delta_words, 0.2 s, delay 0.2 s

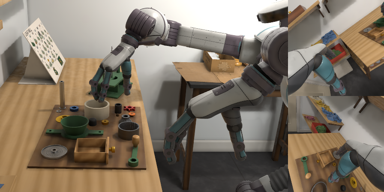R -77 458 1173, 0 100 1, -78 0 -62, 92, tips 21 6 156, 29 117 157, 6 120 155. L 145 375 652, 0 100 0, 100 0 4, 119, tips 21 13 152, 30 -130 154, 6 -130 154. Base. Camera 665, 2 37 93, 100 -5 0

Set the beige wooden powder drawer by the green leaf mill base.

R left 14 down 32 near 29 tipnear 1 ccw 19 open 20t500485497i500508498m500504499 L right 0 B500500500
